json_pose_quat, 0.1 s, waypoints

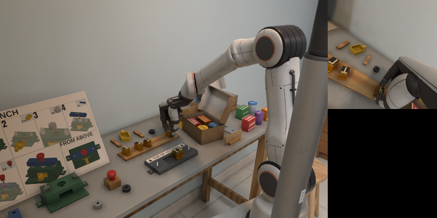R 642 35 44, 0 0 -100, 99 13 0, 9, tips 21 45 176, 22 87 178, 9 62 103, -14 57 91, -30 56 82. Base. Camera -329 593 649, 80 -44 -41, -48 -88 0
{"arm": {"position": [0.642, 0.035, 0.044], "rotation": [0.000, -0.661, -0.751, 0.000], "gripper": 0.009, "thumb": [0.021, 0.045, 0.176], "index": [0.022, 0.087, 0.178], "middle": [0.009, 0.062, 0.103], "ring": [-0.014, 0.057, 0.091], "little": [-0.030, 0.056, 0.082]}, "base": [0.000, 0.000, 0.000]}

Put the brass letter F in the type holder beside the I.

{"arm": {"position": [0.641, 0.037, 0.053], "rotation": [0.000, -0.660, -0.751, 0.000], "gripper": 0.000, "thumb": [0.023, 0.060, 0.172], "index": [0.024, 0.072, 0.174], "middle": [0.009, 0.062, 0.097], "ring": [-0.014, 0.057, 0.086], "little": [-0.029, 0.057, 0.077]}}
